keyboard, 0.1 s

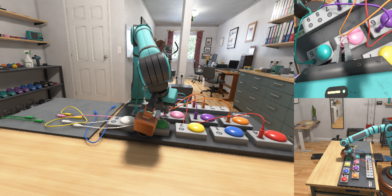R 80 213 544, 26 78 57, 91 0 -41, 11. Base. Camera 289, 1 29 96, 100 -3 0

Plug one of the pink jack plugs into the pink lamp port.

> f3 x10
